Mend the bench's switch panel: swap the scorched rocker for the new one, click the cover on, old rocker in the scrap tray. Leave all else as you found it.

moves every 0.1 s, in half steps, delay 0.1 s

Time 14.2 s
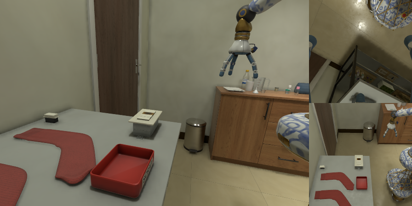C515 R598509435500600500483500402142t500418647i571541647m429541647e645415377

hold
B500499501
B502495505
B504489511
B506483517
B508478522
B510473527
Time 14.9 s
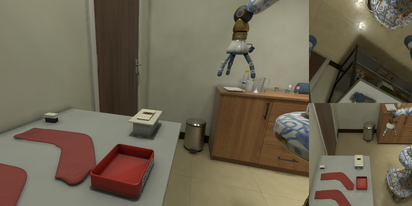C515 R595509437500600500486500401142t500418647i571541647m429541647e644415380

B512469532
B513464537
B515459542
B517455547
B519451551
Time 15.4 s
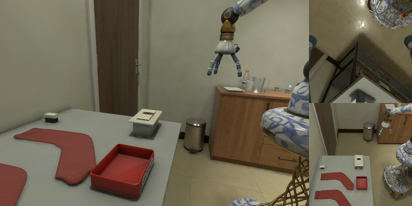C515 R583509445500600500498500400142t500418647i571541647m429541647e639415395

B521447555
B522443557
B524440561
B525438564
B527435567
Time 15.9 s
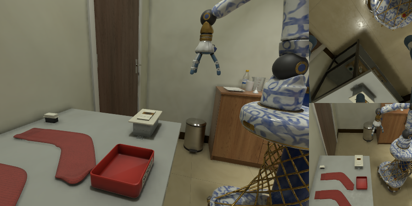C515 R561509456500600500518500402142t500418647i571541647m429541647e626415418

B527433569
B528432571
B528431572
B529430572
B529429573
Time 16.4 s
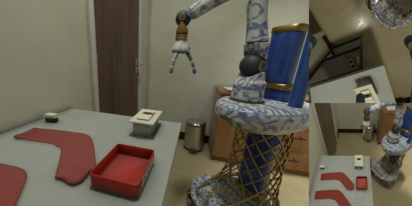C515 R534509462500600500540500408142t500418647i571541647m429541647e604415442

B529430573
B529430573
B529431572
B528432570
B527433568
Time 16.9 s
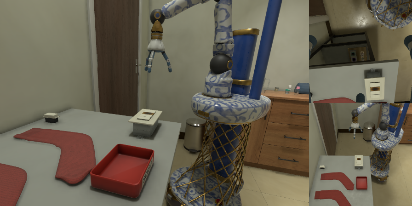C515 R502509461500600500563500422142t500418647i571541647m429541647e574415461

B526436566
B525438565
B523441561
B522443558
B521447555
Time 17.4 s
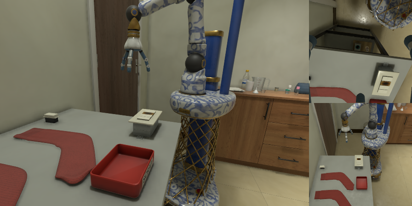C515 R472509452500600500581500442142t500418647i571541647m429541647e545415470

B519451551
B517455546
B515459541
B514463537
B512468532
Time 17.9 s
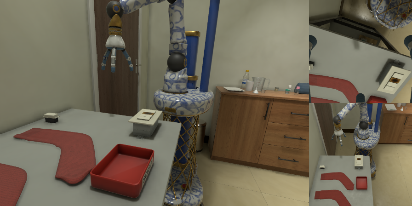C515 R453509441500600500591500458142t500418647i571541647m429541647e521415472

B510474527
B508479522
B506484517
B503489511
B501495505
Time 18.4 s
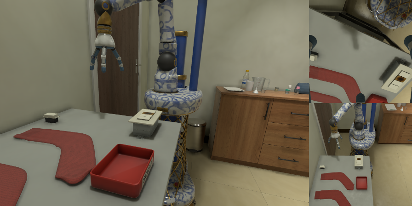C515 R444509434500600500594500466142t500418647i571541647m429541647e509415471

hold
hold
hold
hold
R521510488500516500500t500504500i497498500m503498500
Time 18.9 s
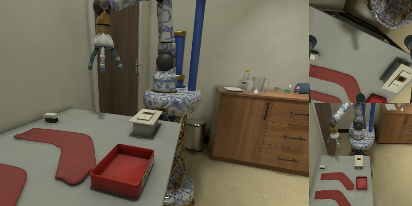C515 R443509434500600500594500467142t500418647i571541647m429541647e508415472

R547522474500534500500t500509500i492495500m508495500
R570532461500552500500t500512500i490494500m510494500
R584538453500564500500t500510500i491495500m509495500
R593542446500568500500t500508502i488493503m512493503
R593544446499570498500t500495500i500500499m500500499
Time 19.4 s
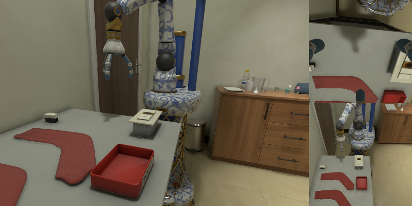C515 R456515426500600501578501437124t500430647i561535647m439535647e511415473

R593544448498572499500t500498499i500500499m500500499
R593544448498572499500t500500498
R595544448499570498500t500505500i497499500m503499500
R593544446499570498500t500521501i475485500m525486500
R587548450499570498500t500501500i501500500m499500500
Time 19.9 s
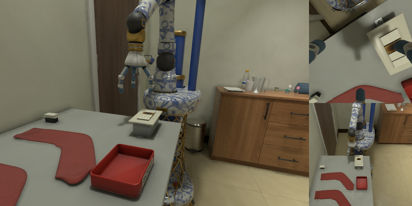C515 R483528410499600501518501402116t500432647i557533647m443533647e512415468

R578554454498566499500
R553556468498548499500
R529550483499530498500i506504499m494504499
R509530495500514500500
hold
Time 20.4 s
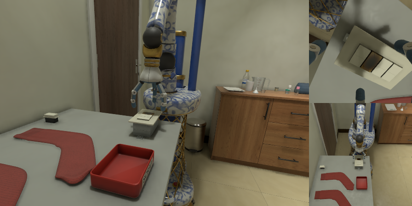C515 R498542402500600501475501403118t500433647i558533647m442533647e514418454

hold
R498500501498500499500
hold
R500500500500500500500
hold
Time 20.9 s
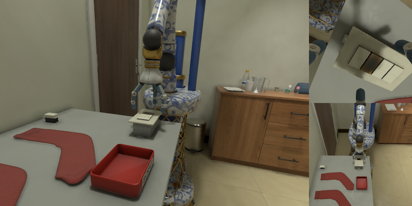C515 R498542402500600500474500403118t500433647i558533647m442534647e514419453

hold
R498518501
R496536501
R496538501
R498528501
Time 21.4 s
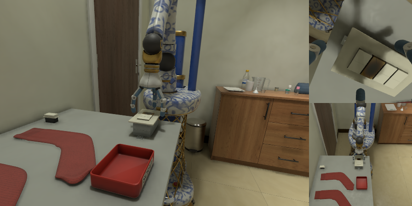C515 R498547402500600500474500403118t500433647i558533647m442534647e514420450

R501514502
R500504500
hold
hold
Rt500507500i496498500m504498500
Rt500513500i491495500m509495500
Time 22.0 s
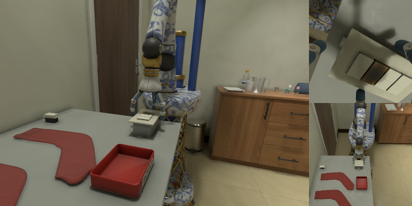C515 R498550402500600500474500403118t500433647i558533647m442534647e514421447

Ri490494500m510494500
Rt500508500i490494500m510494500
Ri502501500m499501500
Rt500503500i502502500
Rt500504500
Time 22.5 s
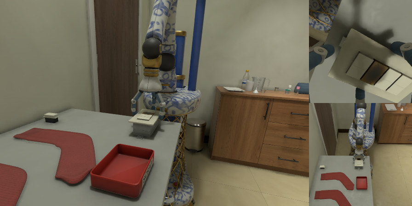C515 R498550402500600500474500403101t500446647i554530647m447530647e514421447

Rt500506500
Rt500497500i496498500m503498500
Rt500505500i483491500m516491500
Rt500516497i469482496m530482496
Rt500527495i460477492m540477491
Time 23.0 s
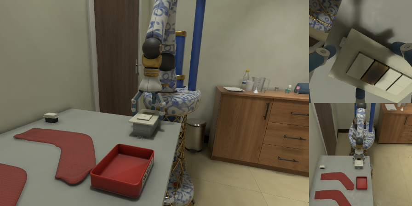C515 R498550402500600500474500403096t500451647i552529647m449528647e514421447

Rt500521495
Ri460481492m539481491
hold
Rm540482491
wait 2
R501492502
R501482502i460483492
R501472502
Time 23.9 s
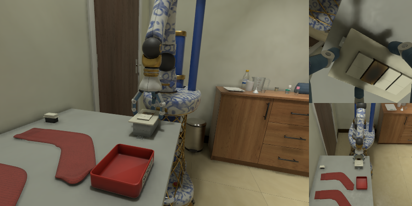C515 R498550402500600500474500403089t500456646i551526647m450526647e514421447

R497470503
R481466514
R460464528502500499500
R436476546i459484492m541483491
R420492556504500499500
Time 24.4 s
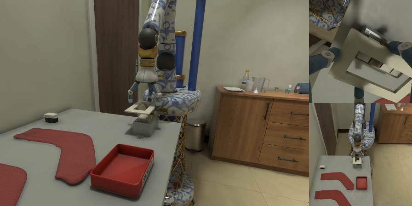C515 R492541406500600500474500403089t500456646i551526647m450526647e513418455

R416500564
R414500564
R414500564502500501500t500518496i459485491m541484491
R414500562504500501500
R414500562504500501500
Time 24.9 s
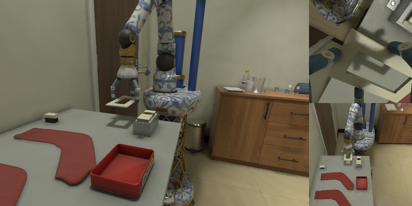C515 R470540423501600502474503403089t500456646i551526647m450526647e508417461

R412500563504500501500
R413502565504500501500
R416510562504500501500
R431538549
R452568535504500501500
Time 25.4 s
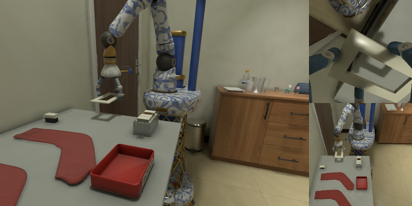C515 R448542440502600505474505403089t500456646i551526647m450526647e499419459

R474578518i458485491m542485490
R492572507
R501556502
R502538499501500502500
R500518500
